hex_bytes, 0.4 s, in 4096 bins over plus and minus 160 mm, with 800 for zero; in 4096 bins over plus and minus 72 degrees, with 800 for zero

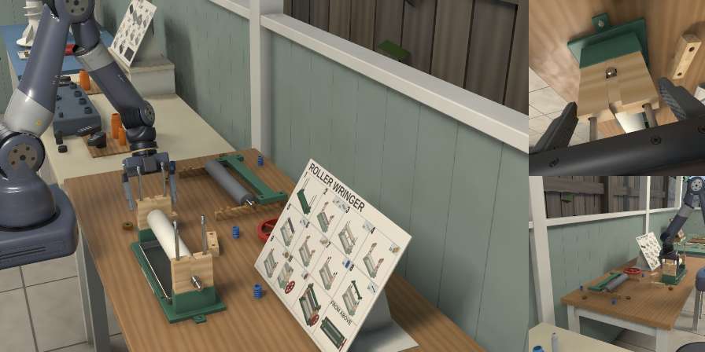R -287 772 1580, 17 90 -41, 92 1 39, 100. Base. Camera 898, 0 41 91, 100 1 0

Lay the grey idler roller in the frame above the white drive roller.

7D480D757800800800185800800800
